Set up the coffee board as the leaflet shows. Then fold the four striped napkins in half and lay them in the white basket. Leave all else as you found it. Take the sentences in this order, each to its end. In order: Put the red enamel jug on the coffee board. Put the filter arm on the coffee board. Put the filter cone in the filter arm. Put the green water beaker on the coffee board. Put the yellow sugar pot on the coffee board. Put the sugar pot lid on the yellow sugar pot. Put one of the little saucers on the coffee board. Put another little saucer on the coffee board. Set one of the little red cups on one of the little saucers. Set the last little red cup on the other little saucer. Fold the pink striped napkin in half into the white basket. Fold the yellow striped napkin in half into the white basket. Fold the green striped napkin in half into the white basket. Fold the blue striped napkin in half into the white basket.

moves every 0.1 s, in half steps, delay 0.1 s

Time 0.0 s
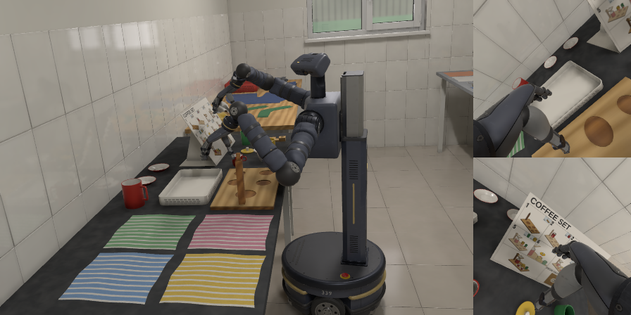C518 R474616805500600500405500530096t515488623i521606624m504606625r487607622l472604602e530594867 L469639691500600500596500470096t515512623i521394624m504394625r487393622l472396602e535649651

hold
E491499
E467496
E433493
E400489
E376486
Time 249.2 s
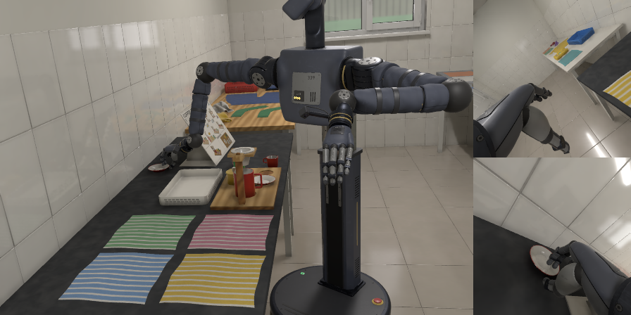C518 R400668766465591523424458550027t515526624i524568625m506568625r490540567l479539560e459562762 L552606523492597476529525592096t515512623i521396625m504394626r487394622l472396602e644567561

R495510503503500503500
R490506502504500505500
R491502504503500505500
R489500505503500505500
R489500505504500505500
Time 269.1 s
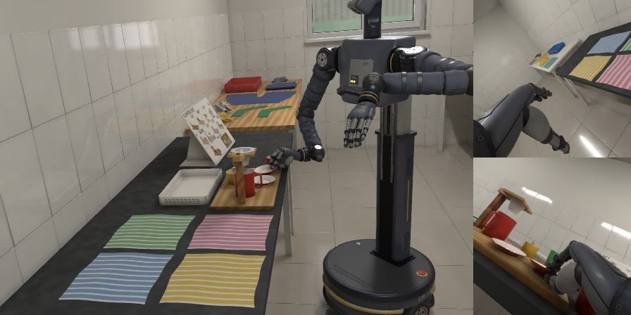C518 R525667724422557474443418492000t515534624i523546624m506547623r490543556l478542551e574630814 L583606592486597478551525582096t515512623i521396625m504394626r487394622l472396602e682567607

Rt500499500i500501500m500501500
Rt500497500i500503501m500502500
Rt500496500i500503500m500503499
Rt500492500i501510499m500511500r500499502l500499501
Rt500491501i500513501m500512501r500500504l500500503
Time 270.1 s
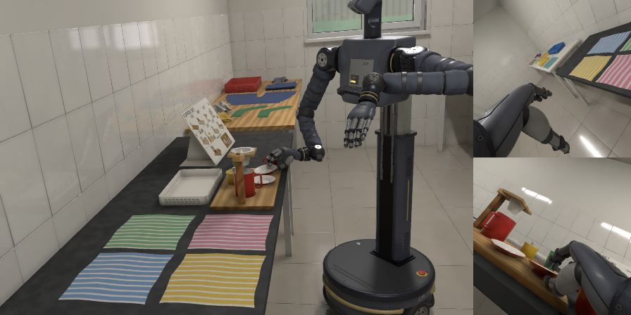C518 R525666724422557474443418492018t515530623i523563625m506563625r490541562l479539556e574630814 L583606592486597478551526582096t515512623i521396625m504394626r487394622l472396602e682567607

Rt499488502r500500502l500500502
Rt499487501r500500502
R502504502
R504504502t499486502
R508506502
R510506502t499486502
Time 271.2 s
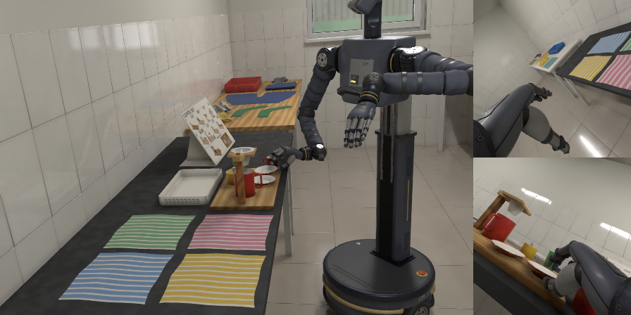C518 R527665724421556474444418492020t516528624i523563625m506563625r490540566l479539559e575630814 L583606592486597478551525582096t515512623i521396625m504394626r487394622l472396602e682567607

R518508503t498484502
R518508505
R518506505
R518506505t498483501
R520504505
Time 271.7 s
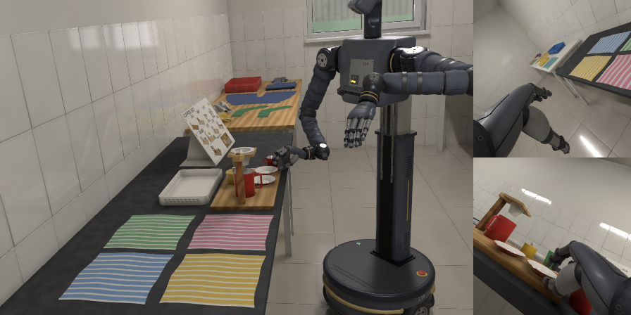C518 R531665725421556474444418492021t516527624i523563625m506563625r490540566l479539559e577631815 L583606592486597478551526582096t515512623i521396625m504394626r487394622l472396602e682567607

R522500505
R520498505t498485501
R514492503t500502500
R510488504t501515500
R508490502t501517499
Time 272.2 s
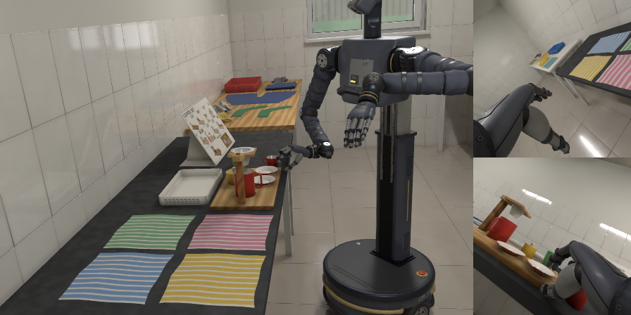C518 R536664726422557474443418492032t514516625i523563625m506563625r490540566l479539559e579631817 L583606592486597478551525582096t515512623i521396625m504394626r487394622l472396602e682567607

hold
hold
hold
R500496502500500498500i500501500m500501500
R498488502502500496500t500498500i500503500m500503500
R496478504506498492500
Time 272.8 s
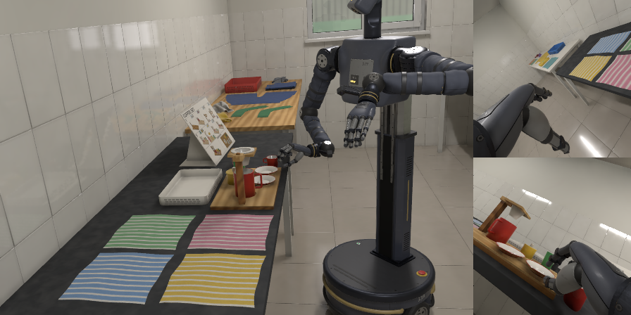C518 R536663727422557474443418492018t515530624i523563625m506563625r490540566l479539559e579630817 L583606592486597478551525582096t515512623i521396625m504394626r487394622l472396602e682567607

R494470506508498490500t500496500i500504500m500504500
R490460508511496485500t500496500i500503500m500504500e477478523
R488454511513496481500t500496500i500503500e471474525
R483454513513494481500t500495500i500505500m500505500
R477462517513492481500i500504500m500503500
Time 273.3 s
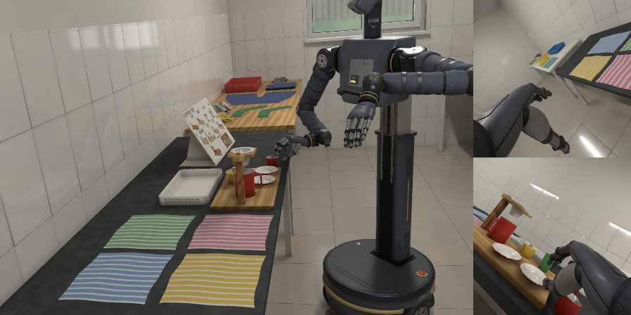C518 R535654729431569478433428483030t515525624i523569625m506569625r490540566l479539559e573624824 L583606592486597478551525582096t515512623i521396625m504394626r487394622l472396602e682567607

R469472523513488479500t500495500i500505500m500505500
R461480530513486479500
R454490534513484481500t500495500i500504500m500505500
R450496536513484481500m500503500
R450498538513482481500t501495500i500504500m500504500
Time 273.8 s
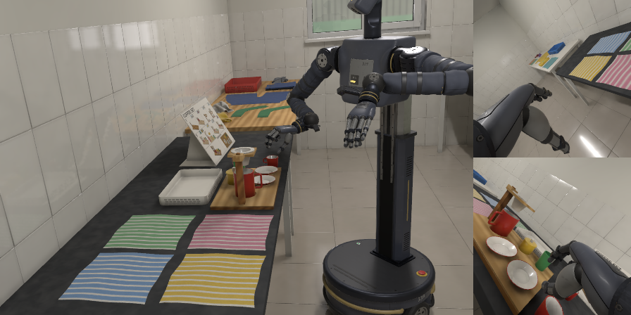C518 R527649735446582480425442468042t514519624i523575626m506575625r490540566l479539559e564611833 L583606592486597478551526582096t515512623i521396625m504394626r487394622l472396602e682567607

R450498538511482481500
R450500538511484481500t500496500i500505500m500504500
R448500536513484481500t500497500
R448500536513484481500t500496500i500505500m500505500
R450500538511484481500i500503500m500503500
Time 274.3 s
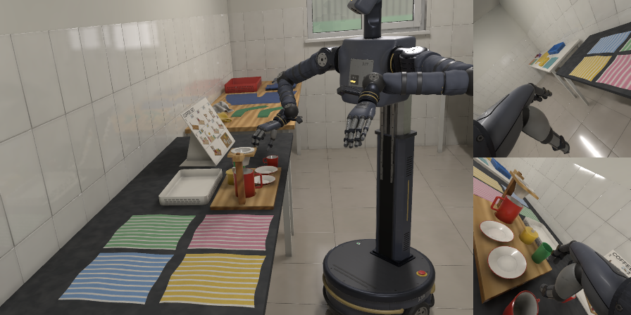C518 R514649745464592483423460450054t515513624i524581626m506581625r490540566l479539559e554587842 L583606592486597478551526582096t515512623i521396625m504394626r487394622l472396602e682567607

R450498538511482479500t500495500i500504500m500505500
R450498536513482479500m500503500
R450500536513484481500t500495500i500504500m500505500
R450502536511484481500i500504500
R450502536511484481500t500495500i500505500m500504500
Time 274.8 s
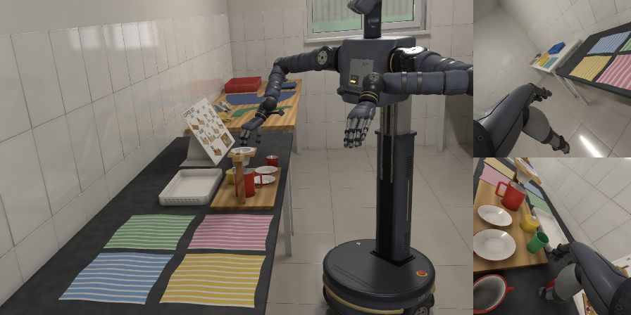C518 R501649755483598490427480435065t515507624i524587626m506587625r490540566l479539559e551571845 L583606592486597478551526582096t515512623i521396625m504394626r487394622l472396602e682567607

R451502532511484481500t500497500i500503500
R459512528509488486500t500497500i500502500m500503500
R465522526507492488500i500501500
R473532521506494492500
R481534515504496496500
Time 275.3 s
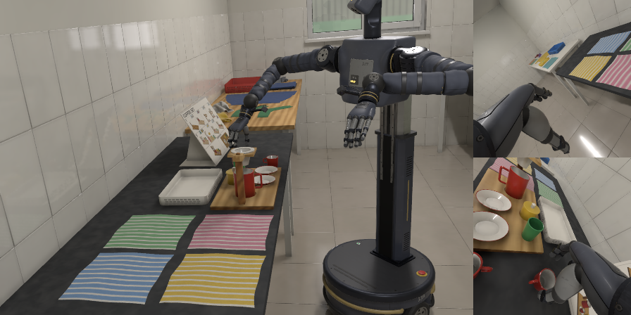C518 R488652765498600498433497425076t515502624i524592626m506592625r490540566l479539559e548573842 L583606592486597478551525582096t515512623i521396625m504394626r487394622l472396602e682567607

R486528511504500498500
R490518506
hold
R500502500
hold
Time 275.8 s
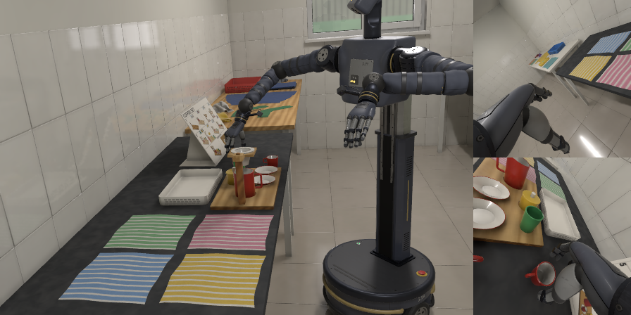C518 R485657767500600500434500425076t515501624i524592626m506592625r490540566l479539559e548576841 L583606592486597478551525582096t515512623i521396625m504394626r487394622l472396602e682567607

hold
R500504500
R500512500i500501500
R500520500t500505500i500499500m500498500r500501499
R498526500t500502500i500498500r500501500
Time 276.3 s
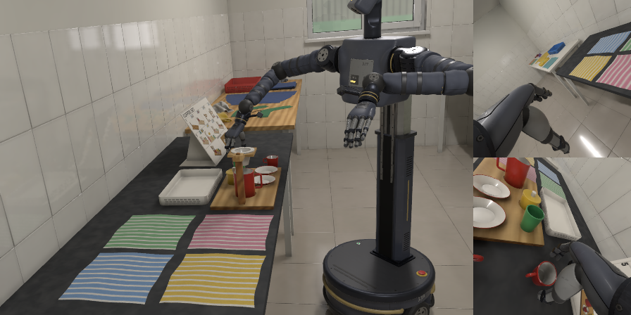C518 R485659767500600500434500425076t515501624i524592626m506592625r490540566l479539559e548577841 L583606592486597478551525582096t515512623i521396625m504394626r487394622l472396602e682567607

R498530500t500506500m500497500
R500530498t500501500i500498500r500500501
R500522500t500499500i500499500m500499500
R498514500t500498500
hold
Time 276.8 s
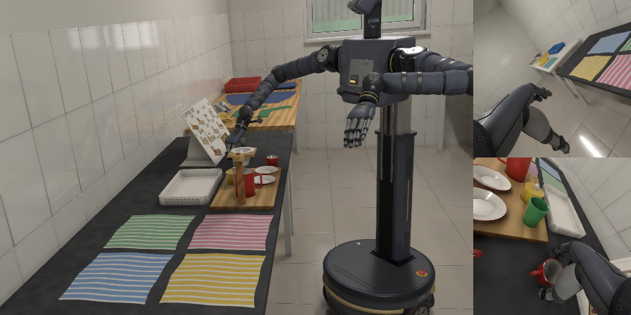C518 R485666767500600500434500425070t515505624i524589626m506589625r490540566l479539559e547581839 L583606592486597478551525582096t515512623i521396625m504394626r487394622l472396602e682567607

R500502500
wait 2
Rt500508500i500493500m500492500
Rt500512500i500489500m500488500
Rt500511500i500489500m500488500
Rt500501500i500499500m500499500
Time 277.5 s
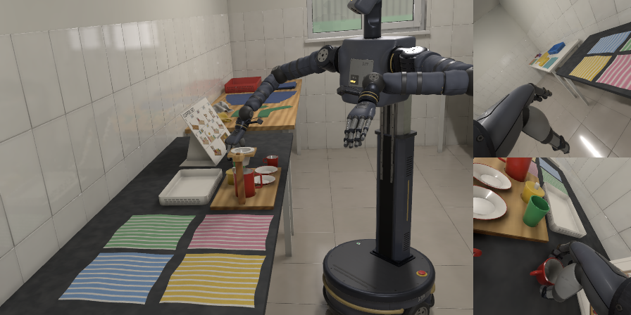C518 R485666767500600500434500425053t515513625i524581626m506580626r490540566l479539559e547582838 L583606592486597478551525582096t515512623i521396625m504394626r487394622l472396602e682567607

Rt500506499i500498499m500497499r500500498l500500499
Rt501513498i500494499m500494498r500500497l501500497
Rt501516498i499492499m500491498r500500497
Rr500500497l501501497
Rt500515497i499493499m500490498r500500497
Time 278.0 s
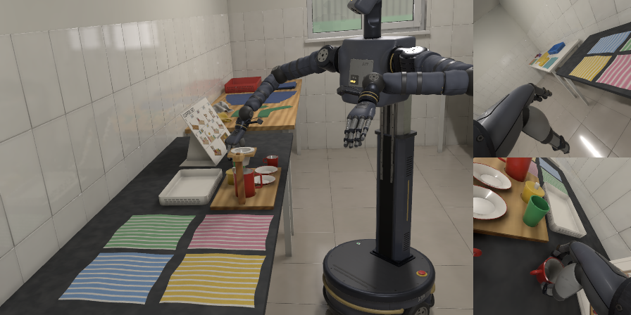C518 R485666767500600500434500425045t515518624i524577625m506578625r490540563l479539557e547582838 L583606592486597478551525582096t515512623i521396625m504394626r487394622l472396602e682567607

Rr500500497l500500498
Rr500500497l500500498
Rl500500498
Rt501514498r500501497l500501498
hold
hold
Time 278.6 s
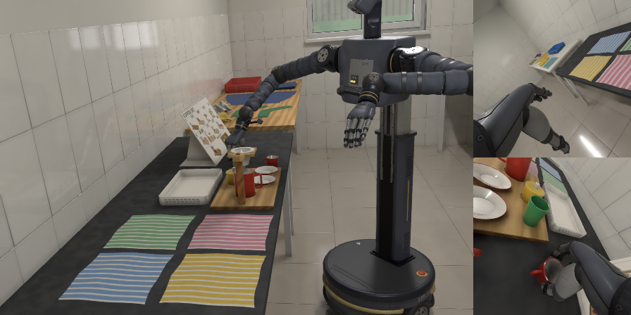C518 R485666767500600500434500425044t515518624i523576625m506577625r491541559l479540553e547582838 L583606592486597478551525582096t515512623i521396625m504394626r487394622l472396602e682567607

R500494500r499501499l500501499
R500486500i500495500m500492499r499501499
R500474500t500514498l500501499
R502464500t500513498r500501499
R504456498t500512498
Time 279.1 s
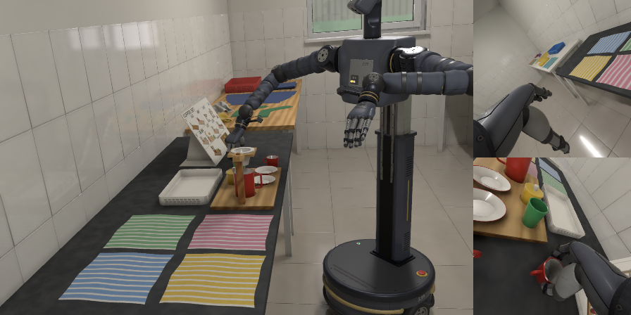C518 R485664767500600500434500425045t515518624i524576625m506577626r490542557l478541551e547580839 L583606592486597478551525582096t515512623i521396625m504394626r487394622l472396602e682567607

R506452494t500511498i499495499m500492498
R515458483t500510499i499496499m500493498
R525466473
R536476460
R544486454
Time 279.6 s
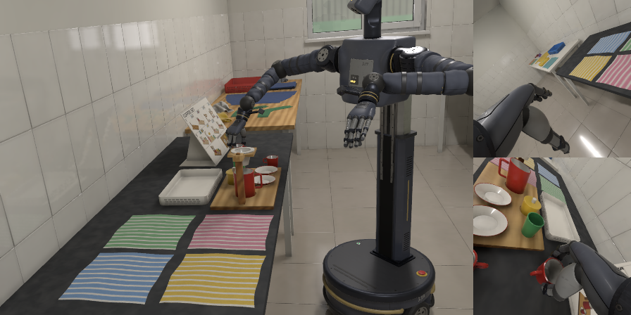C518 R488653763500600500434500425045t515517624i523576625m507577625r490543556l478542551e548575841 L583606592486597478551525582096t515512623i521396625m504394626r487394622l472396602e682567607

R548492450t501512499
R548492450
R548492448
R548492448e489518484
R548492448t500510498i500497500e489522482
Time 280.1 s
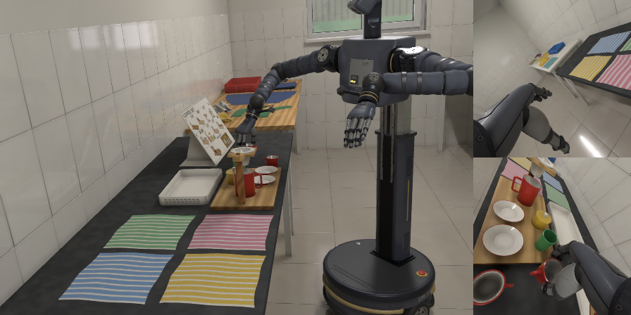C518 R500650750500600500434500425045t515517625i523576625m507577625r490543556l478542551e547579839 L583606592486597478551525582096t515512623i521396625m504394626r487394622l472396602e682567607

R546492450m499494499
R542494448
R533494444
R523498439500498500500t500511498
R515500435i500496499m500493498
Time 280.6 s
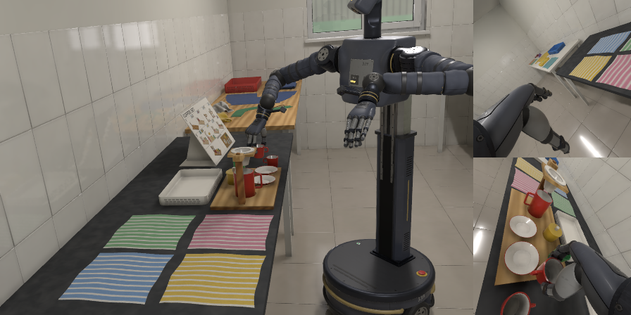C518 R512648735500600500434500425045t515517624i524576625m506577626r490543556l478542551e543590830 L583606592486597478551526582096t515512623i521396625m504394626r487394622l472396602e682567607

R507502434500498500500
R503502432
R501502430500498500500t500512499i499496500
R501504430t500513498m500493498
R501504430
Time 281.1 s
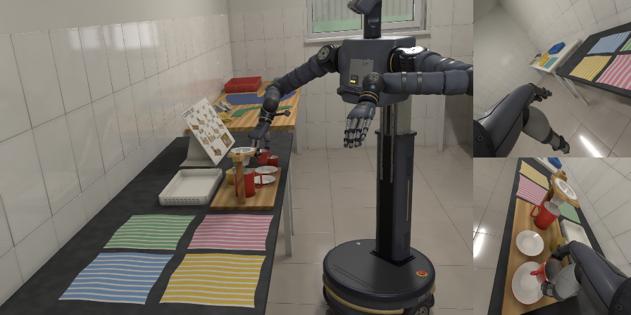C518 R513649718500600500435500424045t515517624i524576625m506577625r490543556l478542551e539600817 L583606592486597478551526582096t515512623i521396625m504394626r487394622l472396602e682567607

R501502430498498500500i500495499
R501502432
R499504434500498502500
R499512444500498502500e491512444
R500520456
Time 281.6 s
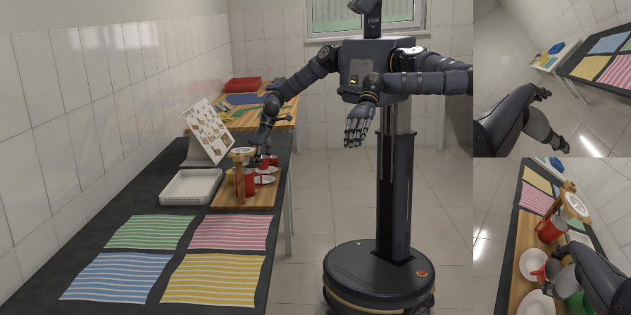C518 R513650700500600500436500423045t515517624i524576625m506577625r490543556l478542551e537607799 L583606592486597478551526582096t515512623i521396625m504394626r487394622l472396602e682567607

R499526470
R499530482
R500526492
R500516496
R500508498
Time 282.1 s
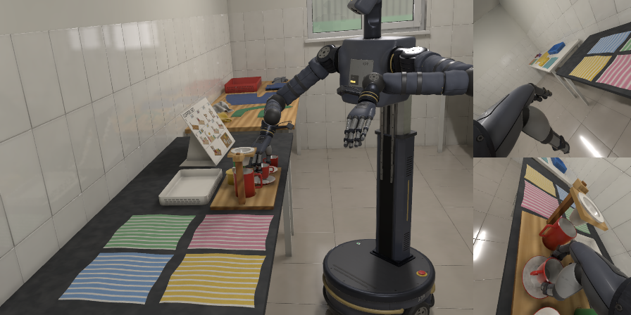C518 R513657692500600500437500423045t515517624i524576625m506577625r490543556l478542551e537610792 L583606592486597478551525582096t515512623i521396625m504394626r487394622l472396602e682567607

hold
hold
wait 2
R500500500
R498504500
R498508500
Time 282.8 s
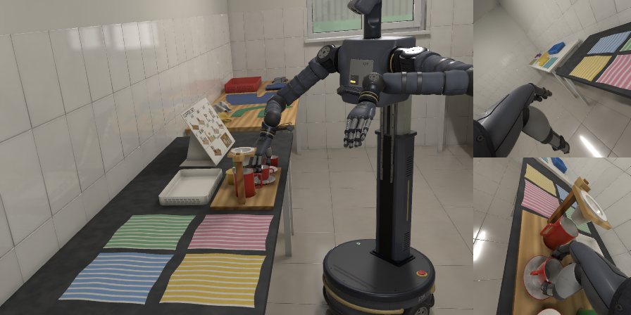C518 R513658692500600500437500423045t515517624i524576625m506577625r490543556l478542551e537611792 L583606592486597478551525582096t515512623i521396625m504394626r487394622l472396602e682567607

R500512500
R500514500
R498514500
R498510500
R500506500
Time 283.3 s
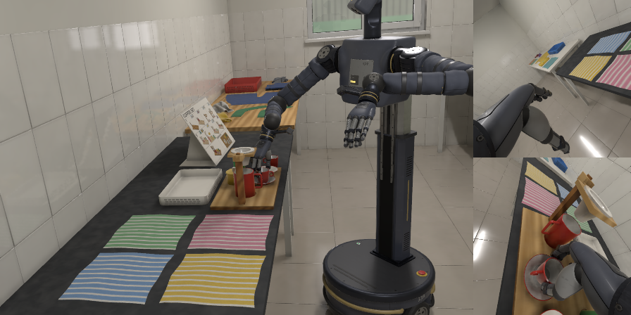C518 R512661692500600500437500423045t515517624i524576625m506577625r490543556l478542551e538612791 L583606592486597478551525582096t515512623i521396625m504394626r487394622l472396602e682567607

hold
hold
hold
R500502500
hold
hold
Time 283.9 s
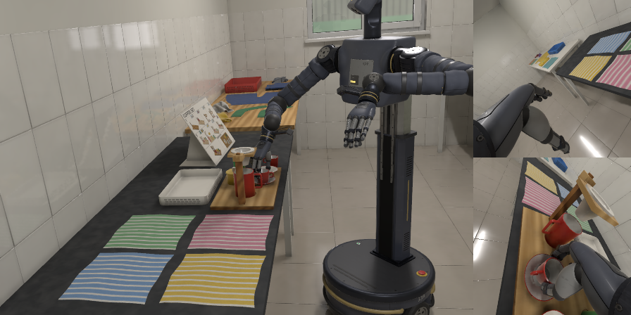C518 R512662692500600500437500423045t515517624i524576625m506577625r490543556l478542551e538612791 L583606592486597478551525582096t515512623i521396625m504394626r487394622l472396602e682567607

hold
Rt500506499i499498500m500496499
Rt500499500i500499500m500499500
Rt500499500i500502500m500501500
Rt500498500i500503500m500503500
Rt500497500i500504500m500504500
Rt500492500i500508500m500508500r500499502l500499501
Rt500490500i500510500m500509500r500497503l500499503
Rr500498506l500499503
Rr500499504l501499506
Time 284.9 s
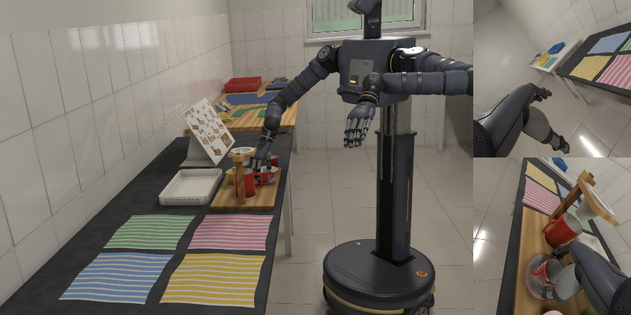C518 R512662692500600500437500423066t515507624i524587625m506587625r490540559l478541553e538612791 L583606592486597478551525582096t515512623i521396625m504394626r487394622l472396602e682567607

Rr500500503l501499505
Rr500500502
Rr500500502
Rr500500502l500500501
Rr500500502
Rr500500502
hold
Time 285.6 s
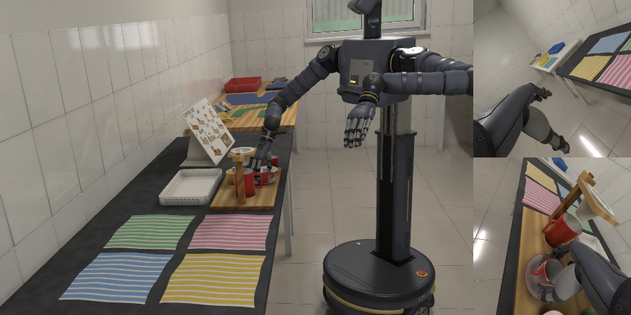C518 R512662692500600500437500423070t515504624i524589625m506589625r490540566l478540559e538612791 L583606592486597478551525582096t515512623i521396625m504394626r487394622l472396602e682567607

hold
R500496500
R500488500t500499500i500501500m500501500
R500476500
R502464502t500498500i500502500m500502500
R502458504500498500500
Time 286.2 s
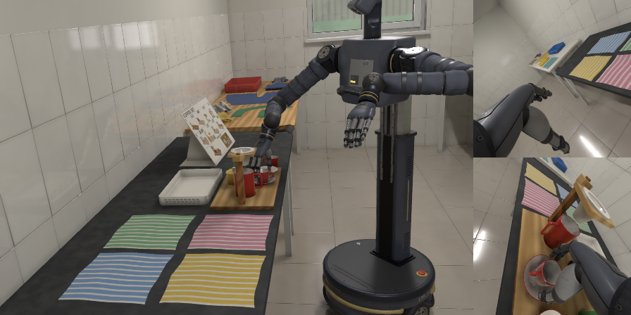C518 R513658692500600500437500423072t515503624i524590625m506590625r490540566l478540559e537611792 L583606592486597478551525582096t515512623i521396625m504394626r487394622l472396602e682567607

R502458508500494500500
R505468520500490500500
R508480534500484500500
R510490542500478498500
R512498547500476498500
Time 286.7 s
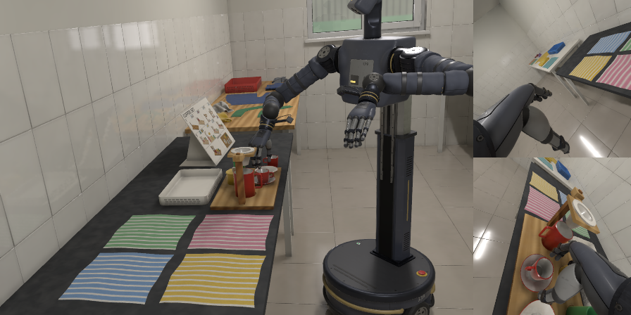C518 R514651697499600500444499417074t515502624i524591625m506591625r490540566l478540559e536607797 L583606592486597479551525582096t515512623i521396625m504394626r487394622l472396602e682567607

R512500547500476500500
R512500547500474500500i500501500m500501500
R512500547500474500500
R512500547500476500500
R512500547500476498500
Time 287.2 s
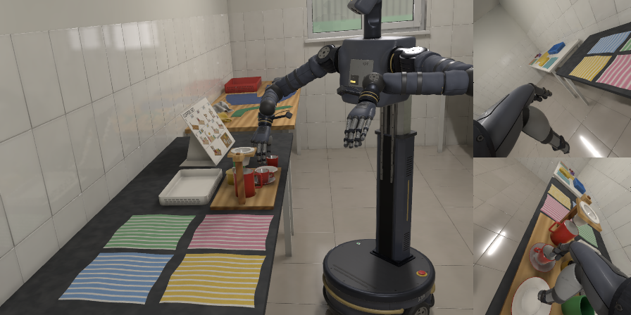C518 R517650710499600499465499406075t515502624i524592625m506592625r490540566l478540559e536600811 L583606592486597479551525582096t515512623i521396625m504394626r487394622l472396602e682567607

R512500547502474498500
R512500547500474500500
R512500547500476500500
R512502547500476500500
R512500547500476498500
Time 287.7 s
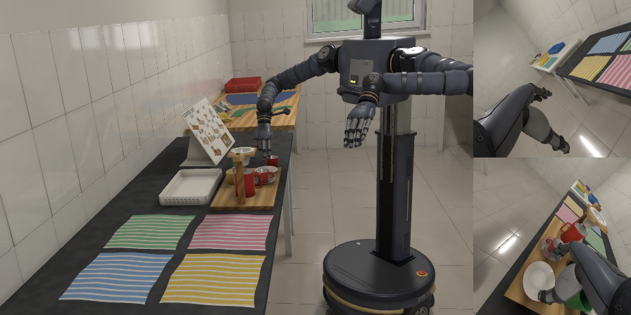C518 R521651723499600500489500401075t515502624i524592625m506592625r490540566l478540559e539591825 L583606592486597478551525582096t515512623i521396625m504394626r487394622l472396602e682567607

R512500547500474498500
R512500547500474500500
R512500547500476500500
R512500547500476500500
R512500547502474500500
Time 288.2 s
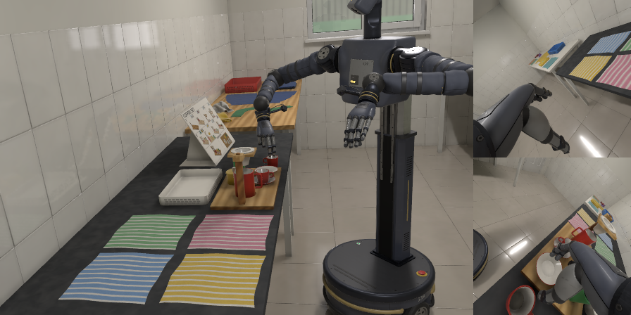C518 R524650736500600499512499401075t515502624i524592625m506592625r490540566l478540559e542583833 L583606592486597478551525582096t515512623i521396625m504394626r487394622l472396602e682567607

R512502545502476500500
R510510542500480500500
R508518538500482500500
R505526532500486498500
R503528526500492498500
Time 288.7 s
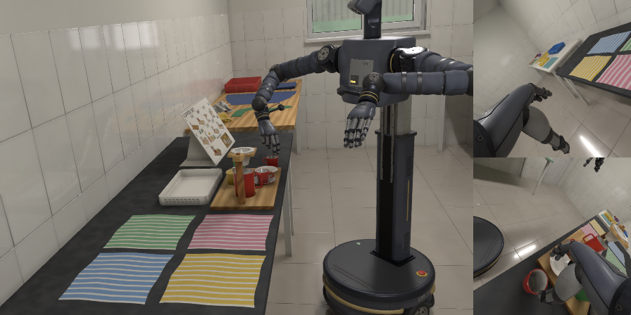C518 R526653746500600500529500404075t515502624i524592625m506592625r490540566l478540559e545579837 L583606592486597478551525582096t515512623i521396625m504394626r487394622l472396602e682567607

R503522518500496500500
R502514510500496500500
hold
hold
hold
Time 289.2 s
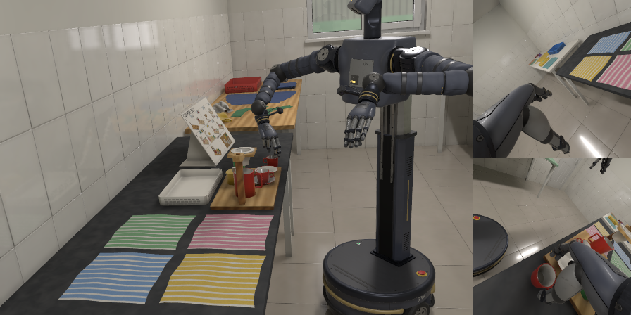C518 R527657749500600500532499405075t515502624i524592625m506592625r490540566l478540559e546580838 L583606592486597478551525582096t515512623i521396625m504394626r487394622l472396602e682567607

R500504500
R500510500t500501500i500499500m500499500
R500520500
R498526500t500502500i500498500
R498530502m500499500
R498528502t500502500e496508492
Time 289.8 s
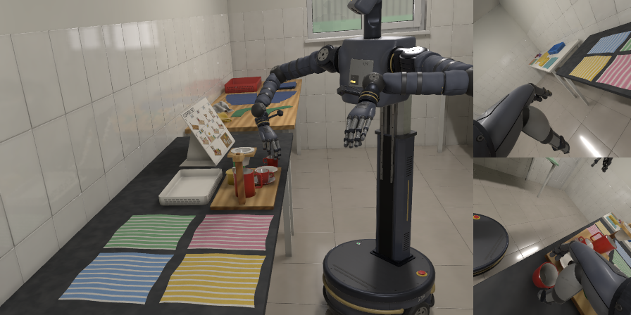C518 R527661749500600499532499405073t515503624i524591625m506591625r490540566l478540559e546582837 L583606592486597478551525582096t515512623i521396625m504394626r487394622l472396602e682567607

R498524500t500501500m500499500
R498514498
R500508500
hold
hold
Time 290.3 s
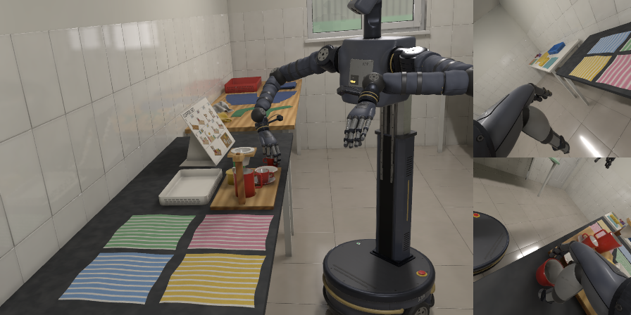C518 R526666749500600500532499405071t515504624i524590625m506590625r490540566l478540559e545584836 L583606592486597478551525582096t515512623i521396625m504394626r487394622l472396602e682567607

R500498500
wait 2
Rt500509500i500490500m500492500
Rt500513500i500487500m500488500
Rt500512500i500488500m500488500
Rt500502500i500499500m500499500
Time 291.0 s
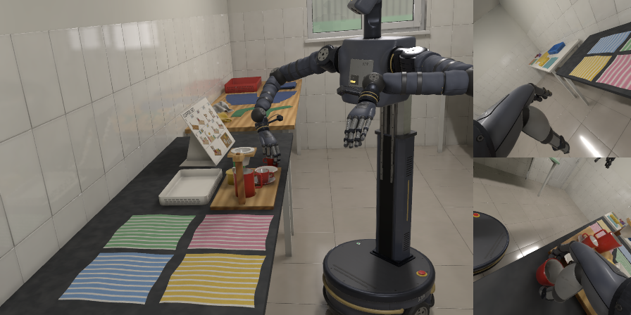C518 R526666750500600500532499405051t515514624i524579625m506581625r490540566l478540559e545584836 L583606592486597478551525582096t515512623i521396625m504394626r487394622l472396602e682567607

Rt501507499i500497500m500498499r500501498l500500499
Rt501513498i499495499m500495498r500500497l500500497
Rt501515498i499492499m500492498r500500497l501500497
Rt500514498i499491499m500491499r500500497
Rt500515498r500500497l501501498
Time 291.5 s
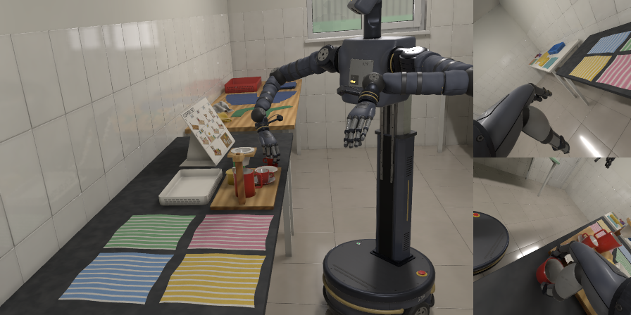C518 R526666750500600500532499405045t515518624i524577625m506579625r490540563l479540557e545584836 L583606592486597478551525582096t515512623i521396625m504394626r487394622l472396602e682567607

Rr500500497l500500498
Rr500500497l500500498
Ri499493499m500493498r500501497l500500498
Rt501514498l500501498
R500496500t501513498i499494499m500494499r500501498l500501498
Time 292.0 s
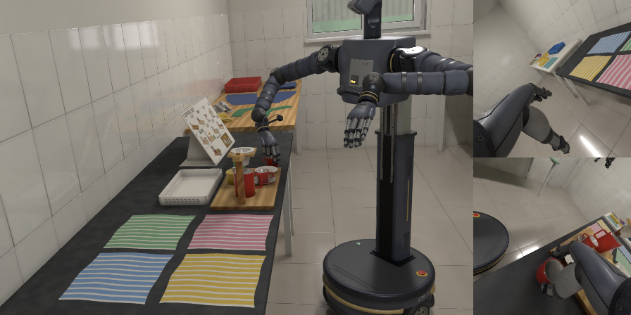C518 R526666750500600500532499405045t515517624i524576625m506578625r490540559l479540553e545584836 L583606592486597478551525582096t515512623i521396625m504394626r487394622l472396602e682567607

R500488500500502500500
R500474500500504500500r499501499l500501499
R500458500500508500500
R502454498500512500500
R500462496500518500500r500502499
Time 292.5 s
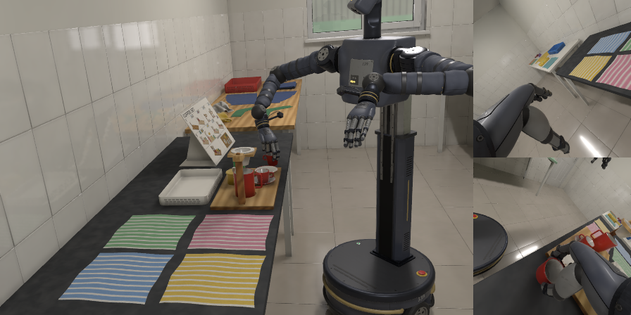C518 R526661749500600499529499404045t515517624i524576625m506578625r490542557l478542551e545581837 L583606592486597478551525582096t515512623i521396625m504394626r487394622l472396602e682567607

R498476494500526500500
R496488492502532500500
R498496490502534500500
R497498488500536500500
R498498490500536500500
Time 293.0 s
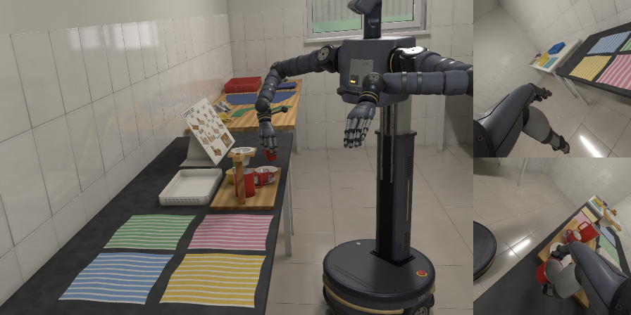C518 R526655748500600500506500400045t515517624i524576625m506578625r490543556l478542551e547576840 L583606592486597478551525582096t515512623i521396625m504394626r487394622l472396602e682567607

R498498490500536500500
R497498488500536500500
R497496488500538500500
R498496490500538500500
R498498490500536500500
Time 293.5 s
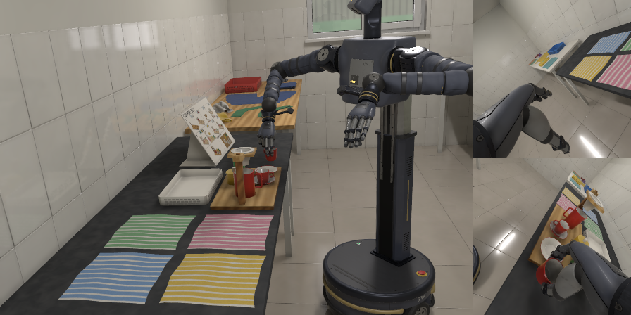C518 R525655745500600500473501404045t515517624i524576625m506578625r490543556l478542551e547577840 L583606592486597478551525582096t515512623i521396625m504394626r487394622l472396602e682567607

R497498488500536502500
R495498488500538502500
R497498488500538500500
R496496490500538500500
R497498488500536500500
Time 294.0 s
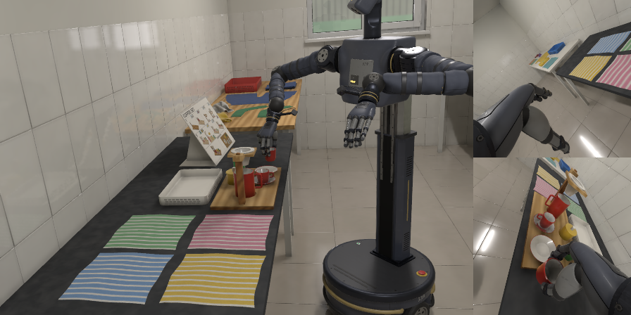C518 R524654742500600500442500418045t515517624i524576625m506578625r490543556l478542551e547583839 L583606592486597478551525582096t515512623i521396625m504394626r487394622l472396602e682567607

R495498486498536500500
R495498486500536500500
R495498486500536500500e495538472
R495500486500536500500e495538470
R497500488500536502500e496542466
